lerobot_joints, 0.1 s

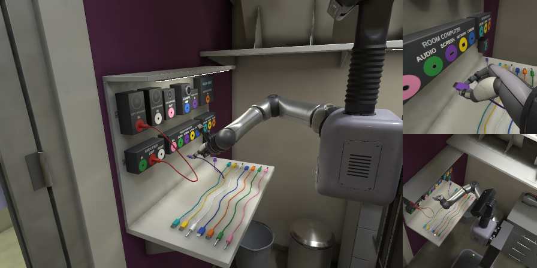R joints 97 40 73 114 36 95 1, 568 -123 164, 77 18 -61, 13 -98 -12, 5, tips 13 27 105, 14 52 106, 6 38 53, -8 36 47. Torso joints 803. Base. Camera 143 675 534, 42 -86 -30, -90 -43 -4
{"j1.pos": 96.7, "j2.pos": 40.3, "j3.pos": 72.7, "j4.pos": 113.8, "j5.pos": 36.4, "j6.pos": 94.9, "j7.pos": 1.3, "grip.pos": 6, "thumb_x.pos": 13.4, "thumb_y.pos": 27.4, "thumb_z.pos": 105.0, "index_x.pos": 14.0, "index_y.pos": 52.5, "index_z.pos": 106.0, "middle_x.pos": 5.8, "middle_y.pos": 37.6, "middle_z.pos": 53.0, "ring_x.pos": -8.5, "ring_y.pos": 36.2, "ring_z.pos": 47.5, "t1.pos": 803.0, "forward.pos": 0.0, "left.pos": 0.0, "turn_left.pos": 0.0}

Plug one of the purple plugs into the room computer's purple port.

{"j1.pos": 102.8, "j2.pos": 41.0, "j3.pos": 74.7, "j4.pos": 114.3, "j5.pos": 43.8, "j6.pos": 105.2, "j7.pos": -2.2, "grip.pos": 0, "thumb_x.pos": 15.4, "thumb_y.pos": 46.3, "thumb_z.pos": 98.0, "index_x.pos": 16.3, "index_y.pos": 34.5, "index_z.pos": 99.0, "middle_x.pos": 5.8, "middle_y.pos": 37.6, "middle_z.pos": 52.8, "ring_x.pos": -8.4, "ring_y.pos": 36.1, "ring_z.pos": 46.7, "t1.pos": 803.0, "forward.pos": 0.2, "left.pos": 0.1, "turn_left.pos": 0.0}
